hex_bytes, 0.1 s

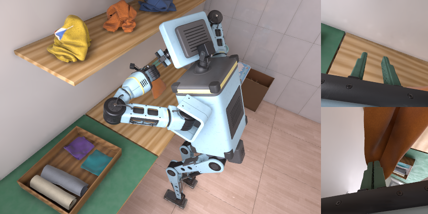R 23 809 1188, -73 64 -25, 68 62 -40, 2. L -101 815 1048, -61 64 47, 48 -18 86, 32. Base. Camera 1149, 7 69 72, 99 -10 0

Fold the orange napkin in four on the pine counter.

7F57F17E98468447E0FFF8027EF7F480E7FD7E2A77800800800
